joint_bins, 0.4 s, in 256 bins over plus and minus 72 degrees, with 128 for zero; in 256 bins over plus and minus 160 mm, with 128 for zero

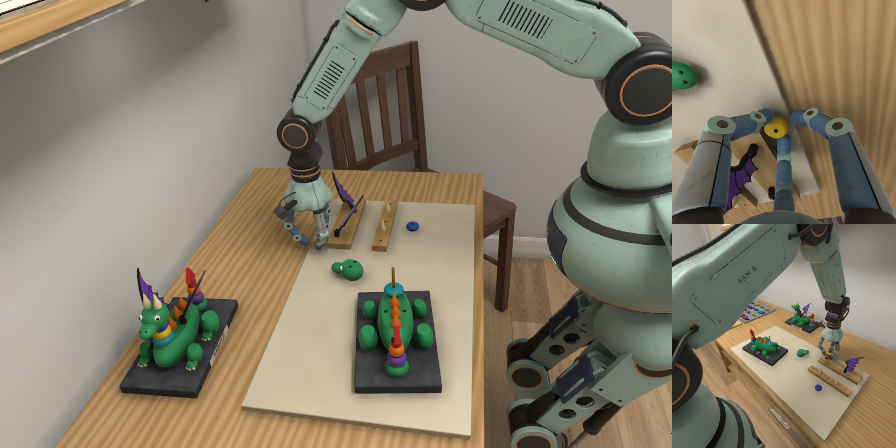R joints 0 49 88 0 35 51, 540 2 28, 0 0 -100, 63 -77 0, 27, tips 0 -22 147, 15 9 146, -22 13 148. Torso joints 281. Base. Camera 243 934 684, 22 -81 -54, -98 -20 -8

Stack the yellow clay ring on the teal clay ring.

127 122 132 127 130 127 44 128 126 129 128 128 128 128 128 128 128 128 128 128
